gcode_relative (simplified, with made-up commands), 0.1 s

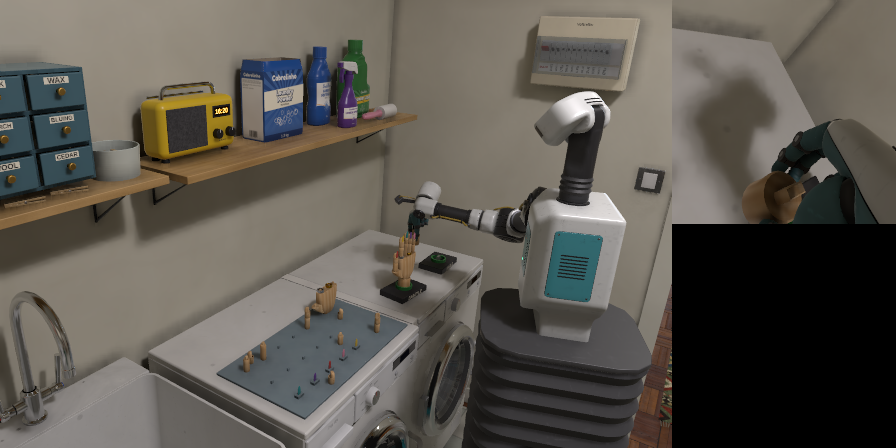R 392 -717 1000, -1 0 -100, 32 -95 0, 37, tips 15 21 124, 24 72 125, 6 72 125, -11 43 56, -22 42 51. Base. Camera 218 1227 1761, 22 -91 -35, -97 -25 3

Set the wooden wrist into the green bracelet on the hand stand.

G91 G1 X-15.1 Y-14.1 Z-3.5 A-0.1 B-0.1 C0.1 S21.5
